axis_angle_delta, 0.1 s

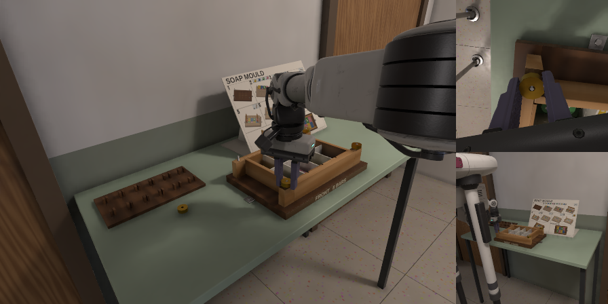R 541 175 84, 0 0 -100, 94 33 0, 25. Base. Camera 168 612 445, 73 -53 -44, -61 -79 -7

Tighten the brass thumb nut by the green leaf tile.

position: 0.0 0.0 0.0; rotation: 0.00 0.00 -1.00 28.9; gripper: 1.3
base: 0.0 0.0 0.0
